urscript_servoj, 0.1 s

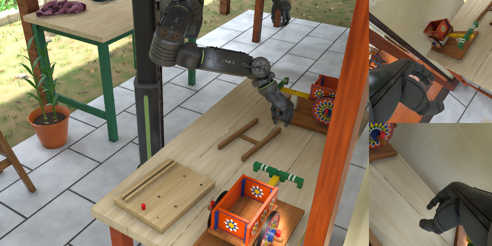R joints 103 104 -120 114 49 -49 50, 395 -526 130, -2 -5 -100, 91 -41 1, 12, tips 13 22 105, 13 57 106, 5 37 62, -8 33 55, -18 33 50. L joints -47 138 43 122 94 -27 24, 461 100 253, 0 0 -100, -64 77 0, 42, tips 13 -12 104, 20 -66 105, 5 -66 105, -9 -34 55, -18 -33 50. Torso joints 788. Base. Camera 136 -1704 872, -4 84 -54, 100 5 0
servoj([1.7937, 1.8235, -2.0869, 1.9828, 0.8552, -0.8619, 0.8665]) # right
rq_move(217) # right
set_thumb([0.013, 0.022, 0.105]) # right
set_index([0.013, 0.057, 0.106]) # right
set_middle([0.005, 0.037, 0.062]) # right
set_ring([-0.008, 0.033, 0.055]) # right
set_little([-0.018, 0.033, 0.050]) # right
servoj([-0.8261, 2.4017, 0.7448, 2.1351, 1.6346, -0.4717, 0.4201]) # left
rq_move(122) # left
set_thumb([0.013, -0.012, 0.104]) # left
set_index([0.020, -0.066, 0.105]) # left
set_middle([0.005, -0.066, 0.105]) # left
set_ring([-0.009, -0.034, 0.055]) # left
set_little([-0.018, -0.033, 0.050]) # left
set_torso([0.788])
set_base([0.000, 0.000, 0.0000])

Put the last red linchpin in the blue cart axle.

servoj([1.7398, 1.9938, -2.0254, 1.9982, 0.8701, -0.8579, 0.7338]) # right
set_ring([-0.008, 0.034, 0.055]) # right
set_little([-0.018, 0.033, 0.049]) # right
servoj([-0.8258, 2.4021, 0.7442, 2.1352, 1.6332, -0.4715, 0.4214]) # left
set_middle([0.005, -0.067, 0.105]) # left
set_little([-0.018, -0.033, 0.049]) # left
